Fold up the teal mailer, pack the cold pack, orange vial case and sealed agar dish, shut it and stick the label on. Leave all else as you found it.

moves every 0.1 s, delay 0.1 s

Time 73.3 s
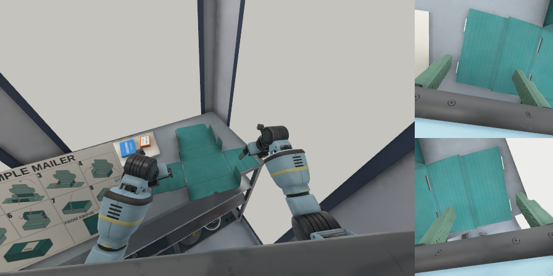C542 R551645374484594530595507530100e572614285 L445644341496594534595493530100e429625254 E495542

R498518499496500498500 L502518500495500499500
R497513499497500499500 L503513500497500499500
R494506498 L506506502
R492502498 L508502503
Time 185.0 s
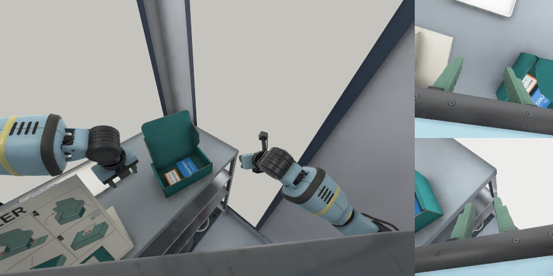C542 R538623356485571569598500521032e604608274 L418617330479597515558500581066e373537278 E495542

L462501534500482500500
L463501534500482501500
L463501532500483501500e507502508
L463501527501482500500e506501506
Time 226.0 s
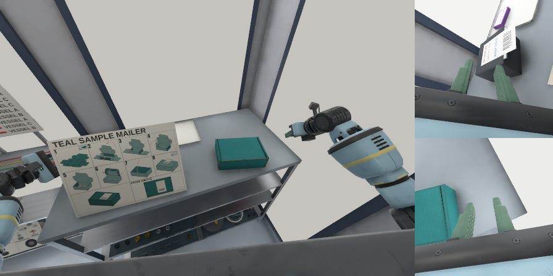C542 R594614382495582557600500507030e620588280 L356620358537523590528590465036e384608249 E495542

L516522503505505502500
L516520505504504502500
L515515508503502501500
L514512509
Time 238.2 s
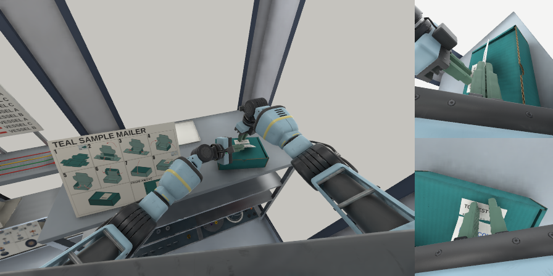C542 R542632394491598515585500553017e571579313 L538622373584528546505581442002e450605283 E495542

hold
hold
L498497498
L493492488501500499500
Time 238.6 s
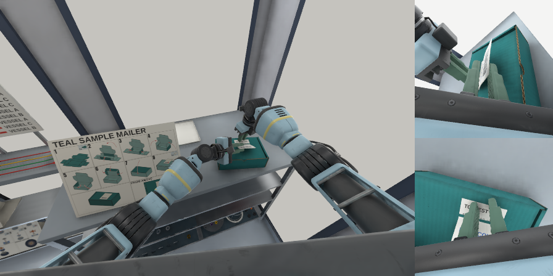C542 R542632394491598515585500553017e571579313 L538622373584528546505581442014e450606283 E495542

L490491478
L493498475
L499503476
L503507476
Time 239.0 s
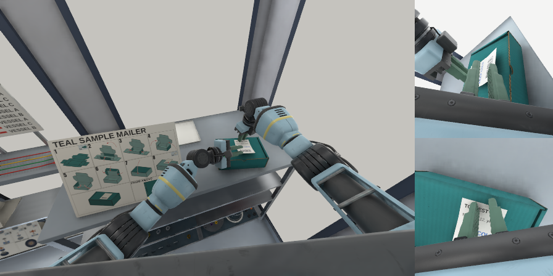C542 R542632394491598515585500553017e571579313 L535620364584527546505582443014e443613276 E495542

L504512479500500502500
L503519487502498507500
L503525494504497512500
L503528497504497514500
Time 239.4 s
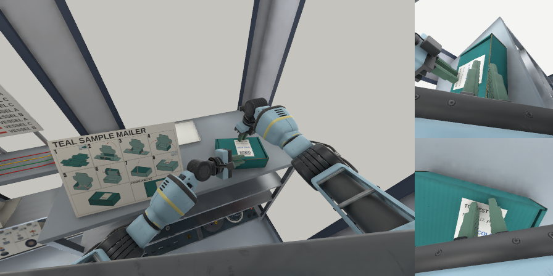C542 R542632394491598515585500553017e571579313 L536626356581532549500583445014e444617270 E495542

L501528499504497514500
L501525501504497513500
L502519504503497510500
L503510510501498506500
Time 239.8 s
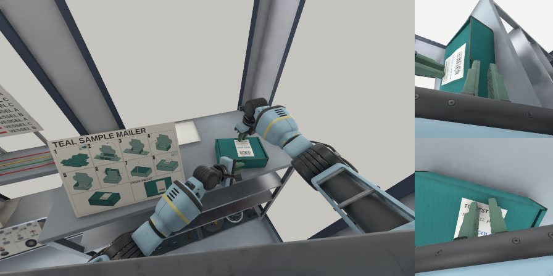C542 R542632394491598515585500553017e571579313 L537637355572544554485585450014e448618268 E495542

L503503513
L502500509
L501501503
hold
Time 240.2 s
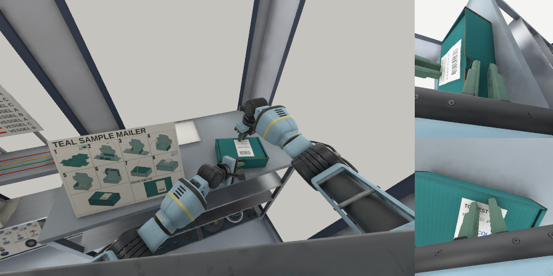C542 R542632394491598515585500553017e571579313 L538639359569546555483585450014e450616270 E495542

hold
R501508497
R502508491
R503507484
R503508480
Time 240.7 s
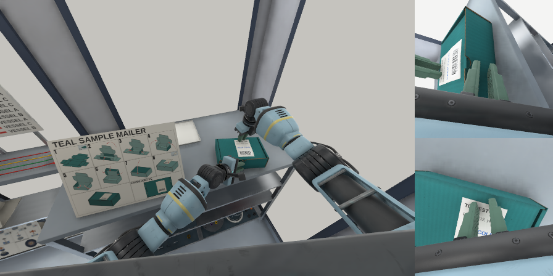C542 R542632392491598516585499553018e575582311 L538639358569546555483585450014e450616270 E495542

R503508481
R503509481
R503509481
R503509480
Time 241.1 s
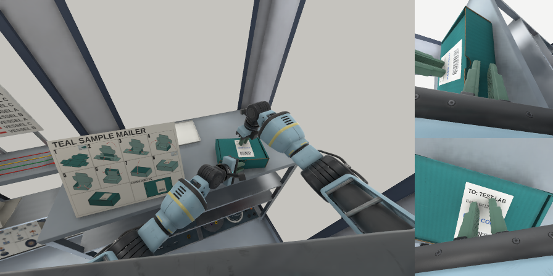C542 R543632386490598517585499553018e581587307 L538639358570546555483585450014e450616270 E495542

R503509480
R503510480
R503510480
R503510480
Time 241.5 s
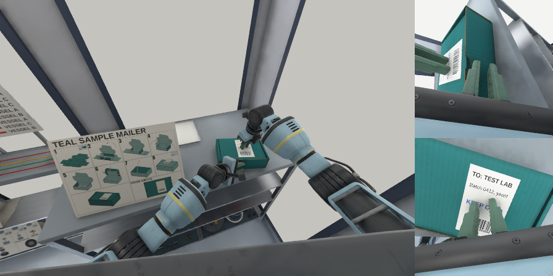C542 R543633379490598517585499553018e586591303 L538639358570546555483585450014e450616270 E495542

R503510480
R503510480
R503510482
R502509488
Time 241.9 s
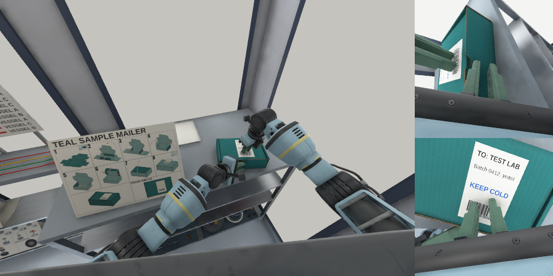C542 R544633373490598517585499553018e591594299 L538639358570546555483585450014e450616270 E495542

hold
R501509496
hold
R501506496498500500522 L499500499500500500518
